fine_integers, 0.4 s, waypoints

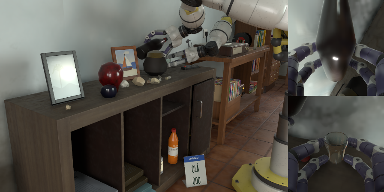R 882 -141 772, 94 13 -31, 14 -99 1, 59, tips 30 -42 235, 29 43 235, -29 36 234, -29 -37 233. L 938 48 884, 88 14 -46, -43 -17 -89, 72, tips 30 48 234, 29 -49 234, -29 -53 234, -29 52 234. Camera 55 1700 1057, 48 -84 -27, -87 -50 1
88247,-14112,77234,-24767,-1798,-17997,5892,2954,-4173,23465,2948,4280,23459,-2948,3648,23371,-2948,-3717,23327,93790,4762,88434,-17276,13303,-9163,7203,2956,4840,23393,2948,-4922,23410,-2948,-5312,23427,-2948,5235,23413

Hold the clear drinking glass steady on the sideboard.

88219,-14123,77172,-24763,-1809,-17983,4413,2957,-3603,23366,2948,3396,23256,-2948,3535,23293,-2948,-3472,23350,93910,3788,87149,-17033,13236,-8935,5759,2948,2413,22758,2948,-1312,22382,-2948,-1466,22384,-2948,1352,22357
